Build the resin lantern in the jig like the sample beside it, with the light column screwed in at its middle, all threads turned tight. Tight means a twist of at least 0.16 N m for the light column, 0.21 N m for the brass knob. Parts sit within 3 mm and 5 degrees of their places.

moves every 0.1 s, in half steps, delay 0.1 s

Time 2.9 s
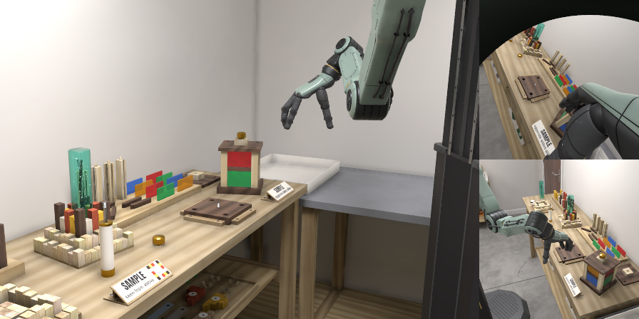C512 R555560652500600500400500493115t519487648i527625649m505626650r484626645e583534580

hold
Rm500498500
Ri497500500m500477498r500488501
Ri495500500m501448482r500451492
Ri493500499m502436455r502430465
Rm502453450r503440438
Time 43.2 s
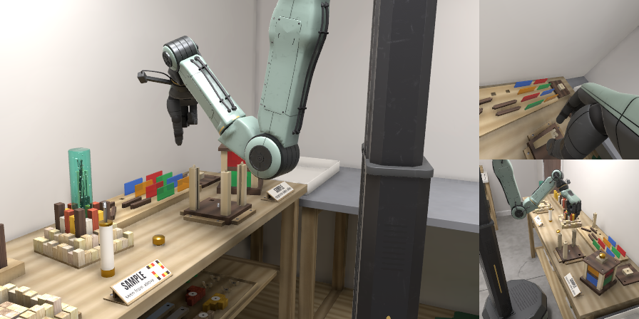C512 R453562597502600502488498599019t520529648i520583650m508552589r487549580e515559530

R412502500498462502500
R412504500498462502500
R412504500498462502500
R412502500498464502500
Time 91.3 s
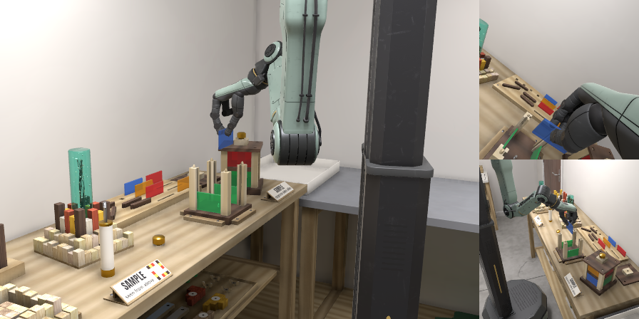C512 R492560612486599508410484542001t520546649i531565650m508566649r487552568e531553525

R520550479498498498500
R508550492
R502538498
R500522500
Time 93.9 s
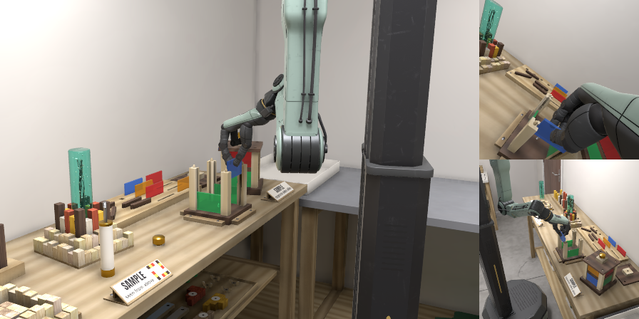C512 R496583607487599506412485544001t520546649i531565650m508566649r487552568e531553511

R500552500
R500552500
R500552500
R500550500
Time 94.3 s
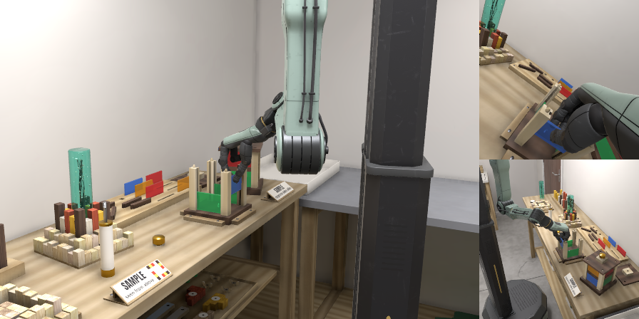C512 R496595607487599506412485545001t520546649i531565650m508566649r487552568e531553509

R502544500
R502532500
R500522500500502500500
hold
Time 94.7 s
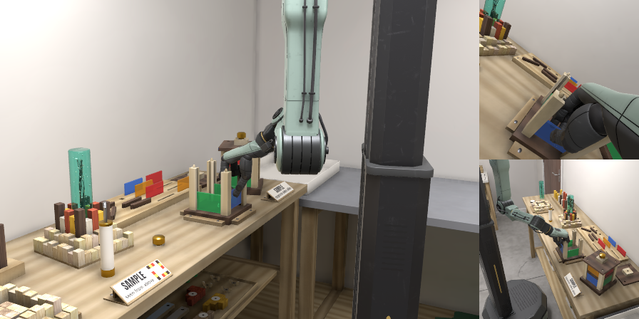C512 R496604607487599506412485545001t520546649i531565650m508566649r487552568e531553508

hold
hold
R500500500t502513496i498492497m500494497r500500499
Rt501505499i499497499m500498499r500500499
Rt500499500i500501500m500501500r500500501
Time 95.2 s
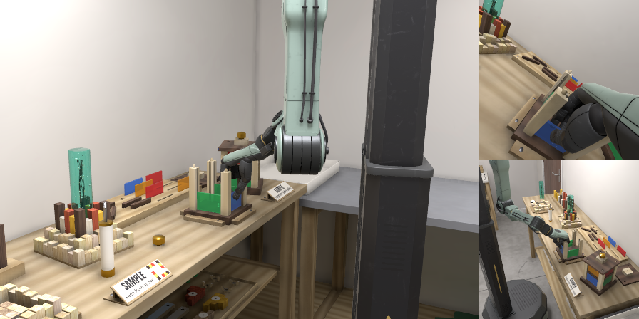C512 R496605607487599506412485545001t520545649i531565650m508566649r487552568e531553508

Rr500500501
Ri500501500m500501500
Rt500500499i500501500m500501500
Rt500497500i500503500m500503500
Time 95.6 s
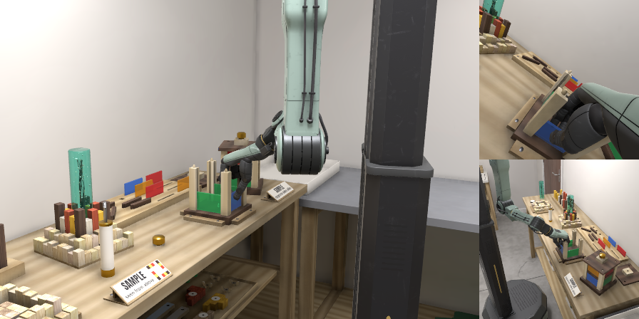C512 R496605607487599506412485545005t519543649i531567650m508568650r487552568e531553508

Rt500494500i500508500m500506500r500499503
Ri500506500r500498506
Rt500498500r500499506
Rr500499506
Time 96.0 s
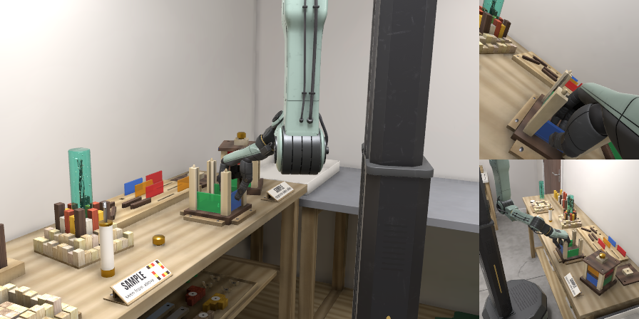C512 R496605607487599506412485545016t519538649i531573650m508573650r487550573e531553508

Rr500499505
Rr500499504
Rr500499503
hold
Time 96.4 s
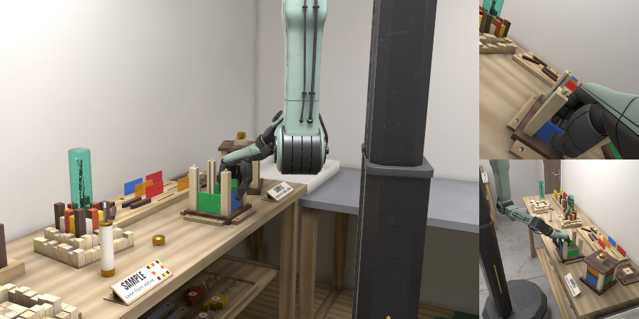C512 R496605607487599506412485545016t519539649i531574650m508574650r487549579e531553508

R500496500
R500476500
R500454500
R500442500
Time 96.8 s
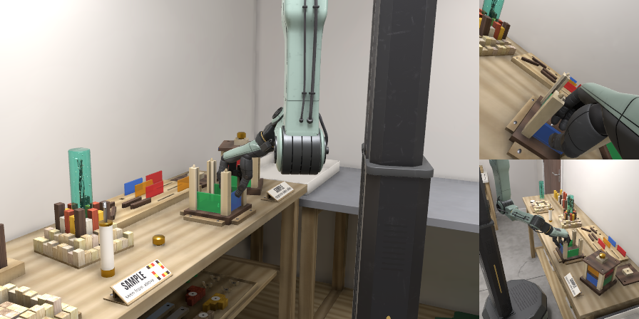C512 R496599607487599506412485545016t519539649i531574650m508574650r487548580e531553508

R500436500
R500432500
R498432500
R495436503
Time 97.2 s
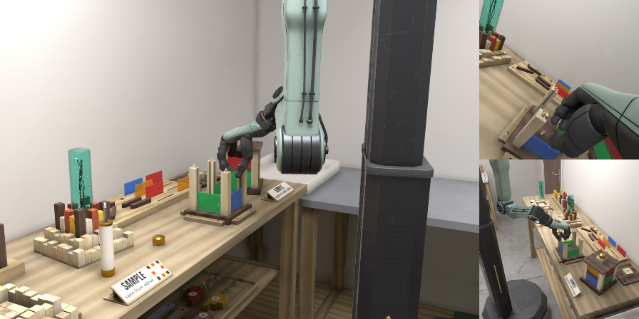C512 R496584607487599507412485545016t519539649i531574650m508574650r487548580e531553511

R485444507
R462462521500498502500
R438480535501498504500
R420498543501500504500
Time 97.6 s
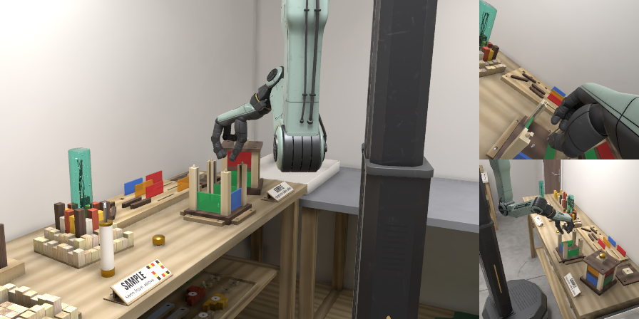C512 R487575611486599507412484545016t519539649i531574650m508574650r487548580e531554518

R412512547503500505500
R410518547503500505500
R410518547503500505500
R410518547504500507500
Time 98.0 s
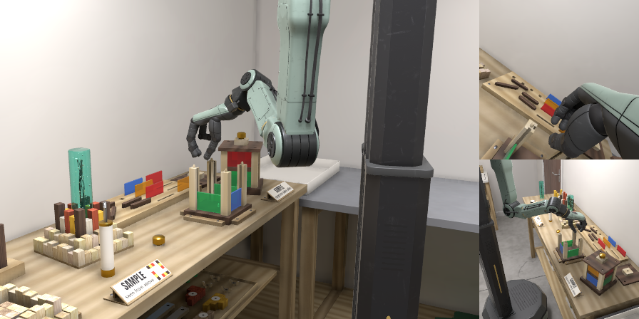C512 R467579622483598508412482544016t519539649i531574650m508574650r487548580e528553529

R408518548504500507500
R410520547505500505500
R410520547506500507500
R410518547504500507500
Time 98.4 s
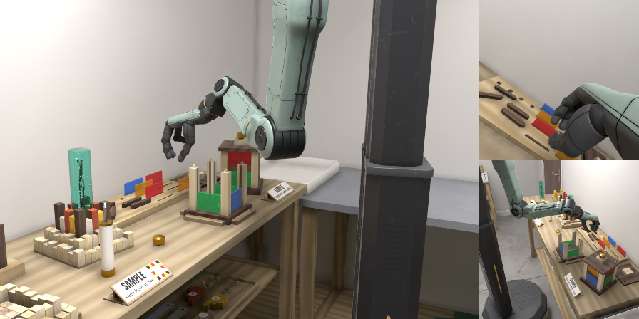C512 R447583633479597510413477543016t519539649i531574650m508574650r487548580e521551541

R410518547503500505500
R411520549503500505500
R413524549506500507500
R418534543
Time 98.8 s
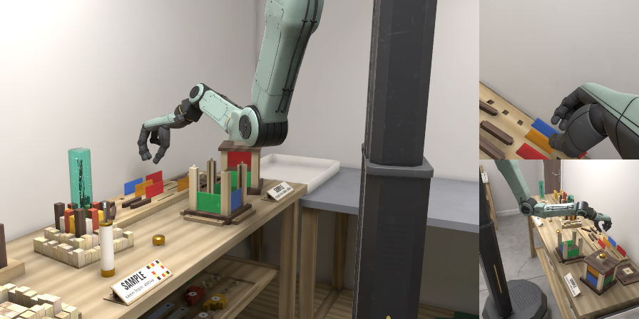C512 R426587643476596511414473542016t519539649i531574650m508574650r487548580e511545554

R427544539503500505500
R447560529503500505500
R469572517
R487566507503502503500
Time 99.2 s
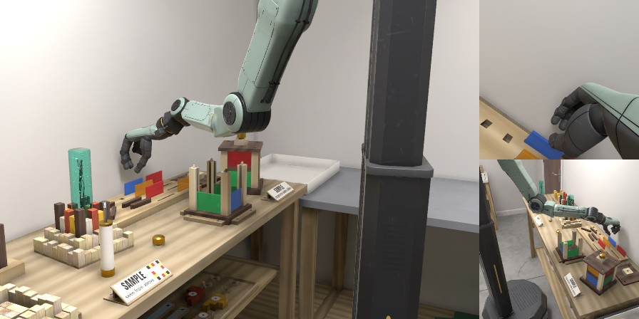C512 R413600650473596512414471542016t519539649i531574650m508574650r487548580e503539563

R498548502
R504538501
R502530502
R502520500
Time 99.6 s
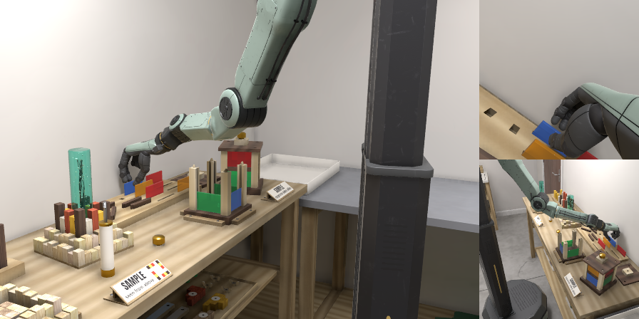C512 R413608650472595513415469542016t519539649i531574650m508574650r487548580e501537565

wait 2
Rt500499500
hold
Rt500502500i500496500m500497500
Rt500504500i500494500m500495500
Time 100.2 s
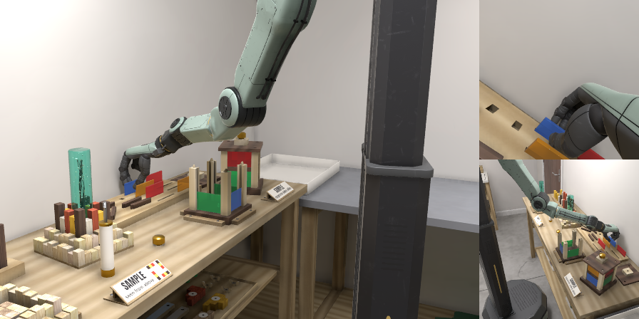C512 R413609650472595514415469542015t519540648i531573650m508574650r487548580e501537565

Ri500494500m500495500
Rt500504500i500494500m500495500
Rt500504500i500494500m500495500
Rt500499500i500496500m500495500
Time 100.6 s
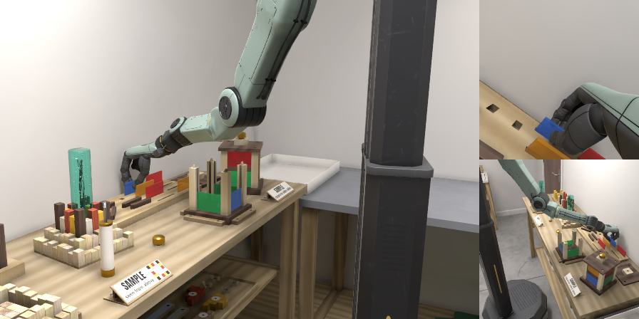C512 R413609650472595514415469542005t519543649i531567651m508568650r487548580e501537565

Rt500503499i499497499m500499499
Rt501510497i498495498m499497498r500500498
Rt502518494i498493497m499495497r500500496
Rt502519493i498492496m499493496
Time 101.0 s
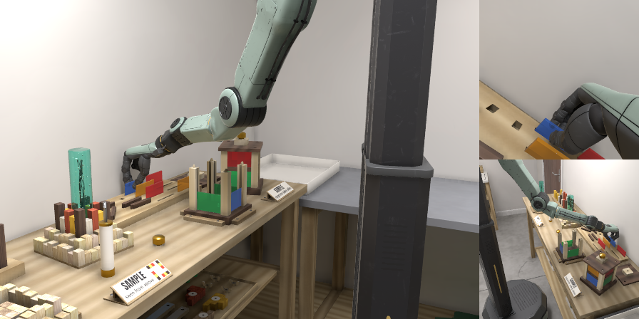C512 R413609650472595514415469542002t519544649i531565651m508566650r487548579e501537565

R500492500i498490496r500500496
R500474500t502517494r500500497
R502454498m500493497r500500497
R507438496500500498500r500500497
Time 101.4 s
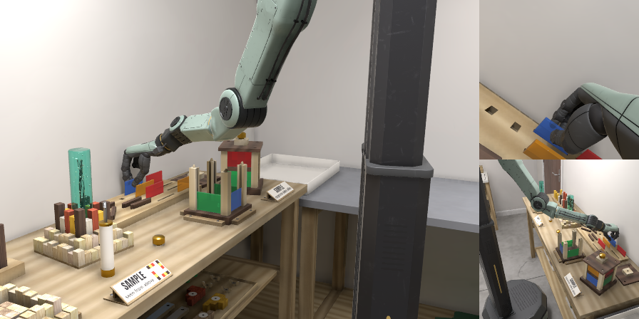C512 R413606650472595514415469542001t519545648i531565650m508566649r487548574e503539563

R520430489499498496500
R536432479497498497500r500501497
R549436472497500497500
R566442464497500497500
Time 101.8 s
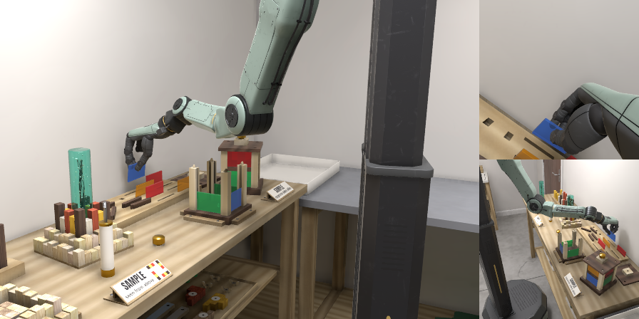C512 R419591647474596513414471542001t519545648i531564650m508566649r487549570e508543557

R578448457497498495500r500501498
R582452455497498495500
R584454454497498495500
R584456454496498493500r499502499
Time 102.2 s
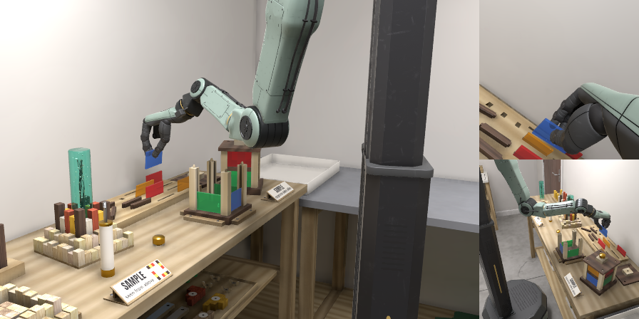C512 R437579637477597512413475542001t519545648i531564650m508566649r487550568e518549546

R584456454496498493500
R584456454494498493500
R584458454
R582464457497498495500
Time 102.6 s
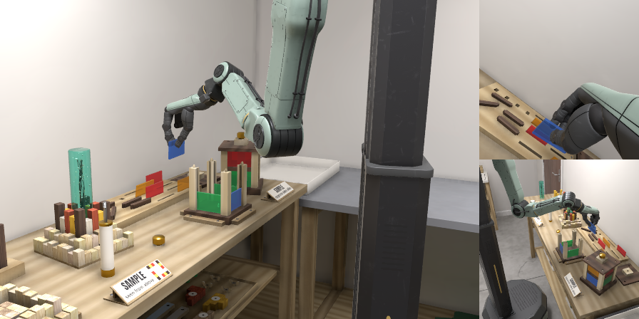C512 R456568627481598510412479542001t519545648i531564650m508566649r486552567e524552538

R577476458497498495500
R556500469497498495500
R534522480
R517532492
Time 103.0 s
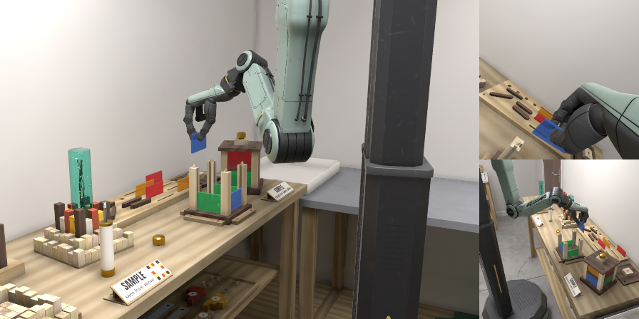C512 R471566619484598508411482542001t519545648i531564650m508566649r486552567e528553531

R506534499
R500520500
R500506500500500498500
hold
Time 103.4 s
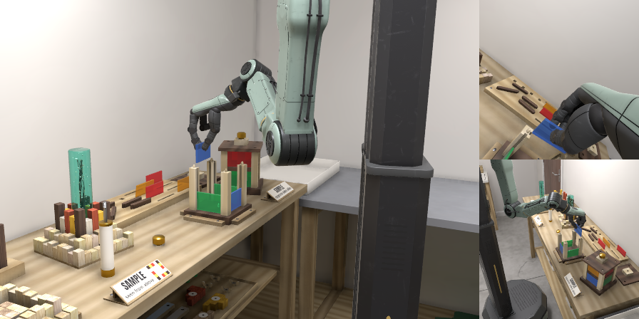C512 R472571618485599508411483541001t519545648i531564650m508566649r486552567e529553529

hold
hold
R498500500500502500500
R498502498500504500500
R500504498500504502500
